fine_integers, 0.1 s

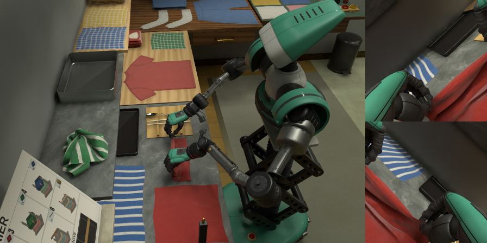R 499 -114 68, 23 4 -97, 95 19 23, 0, tips 15 43 123, 21 55 126, 4 52 124, -12 48 122, -27 50 109. L 507 89 69, 21 -5 -98, -95 21 -22, 0, tips 16 -44 122, 21 -57 125, 4 -55 124, -13 -53 122, -28 -54 109. Base. Camera 544 1078 1210, -6 -75 -66, -100 8 0
49938,-11441,6756,18885,23026,2622,0,1542,4293,12281,2148,5466,12603,358,5245,12408,-1237,4818,12175,-2723,5024,10926,50710,8878,6871,-18801,23316,-2613,0,1565,-4440,12201,2141,-5691,12475,396,-5451,12388,-1268,-5252,12187,-2784,-5430,10879,0,0,0

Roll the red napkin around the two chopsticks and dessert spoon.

49576,-11504,6923,18865,22951,2771,54,1662,5292,11883,2049,4561,12276,377,5087,12326,-1237,4811,12175,-2729,5017,10926,50414,8837,7121,-18717,23296,-2731,59,1631,-5086,11974,2070,-5145,12286,408,-5357,12350,-1269,-5330,12189,-2773,-5473,10880,7,-7,-1
